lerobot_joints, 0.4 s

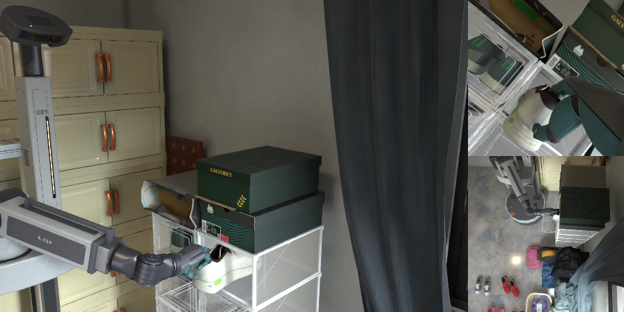R joints -30 77 17 82 -64 -98, 433 453 967, -7 65 -76, -7 76 65, 50, tips 15 15 122, 24 90 123, 6 71 123, -9 31 78, -18 32 70. Torso joints 663. Camera 1385 -320 1594, -70 68 -22, 69 72 0
{"j1.pos": -29.7, "j2.pos": 76.6, "j3.pos": 17.0, "j4.pos": 82.5, "j5.pos": -64.1, "j6.pos": -98.5, "grip.pos": 54, "thumb_x.pos": 15.4, "thumb_y.pos": 15.5, "thumb_z.pos": 122.3, "index_x.pos": 23.9, "index_y.pos": 90.5, "index_z.pos": 122.6, "middle_x.pos": 6.2, "middle_y.pos": 71.2, "middle_z.pos": 123.1, "ring_x.pos": -8.9, "ring_y.pos": 31.0, "ring_z.pos": 78.4, "little_x.pos": -18.4, "little_y.pos": 32.1, "little_z.pos": 70.3, "t1.pos": 662.6}

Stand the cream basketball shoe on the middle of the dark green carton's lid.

{"j1.pos": -29.7, "j2.pos": 76.6, "j3.pos": 17.0, "j4.pos": 82.5, "j5.pos": -64.1, "j6.pos": -98.5, "grip.pos": 49, "thumb_x.pos": 15.4, "thumb_y.pos": 18.0, "thumb_z.pos": 122.3, "index_x.pos": 23.8, "index_y.pos": 90.7, "index_z.pos": 123.1, "middle_x.pos": 6.2, "middle_y.pos": 66.9, "middle_z.pos": 123.3, "ring_x.pos": -9.0, "ring_y.pos": 30.8, "ring_z.pos": 78.1, "little_x.pos": -18.4, "little_y.pos": 32.7, "little_z.pos": 71.3, "t1.pos": 662.6}
